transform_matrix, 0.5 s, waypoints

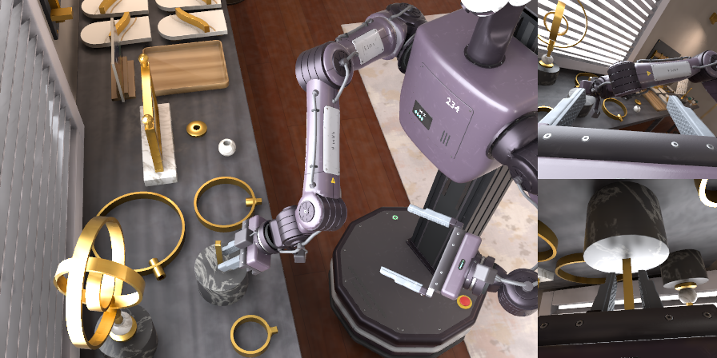R 655 -23 116, 60 -37 -71, 52 85 -1, 28. L 417 218 358, 50 -86 -8, -77 -48 42, 110. Camera 875 539 1223, -30 -51 -81, -87 49 1
right matrix: -0.606 0.520 0.601 0.655 0.365 0.854 -0.371 -0.023 -0.706 -0.005 -0.708 0.116; gripper: 0.028
left matrix: 0.402 -0.766 0.502 0.417 0.153 -0.485 -0.861 0.218 0.903 0.423 -0.078 0.358; gripper: 0.110

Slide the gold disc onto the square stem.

right matrix: -0.596 0.568 0.568 0.629 0.459 0.821 -0.340 -0.022 -0.659 0.058 -0.750 0.138
left matrix: 0.400 -0.767 0.502 0.417 0.154 -0.483 -0.862 0.218 0.903 0.422 -0.075 0.358
